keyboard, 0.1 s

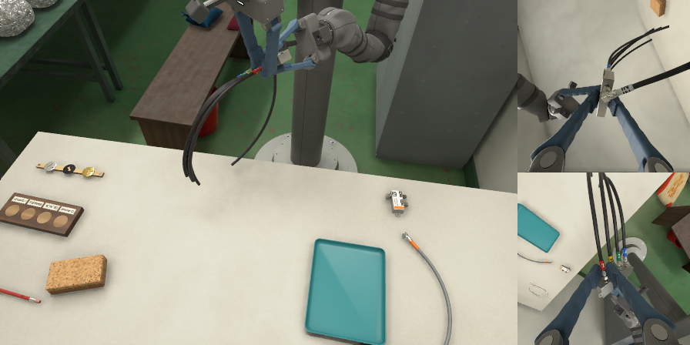R -6 418 583, 10 99 10, -65 -1 76, 10. L 16 438 628, -59 -21 -78, 39 78 -50, 16. Camera 753, -3 78 62, 100 4 0

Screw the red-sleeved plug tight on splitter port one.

R> x3 L> k1 l1 x16
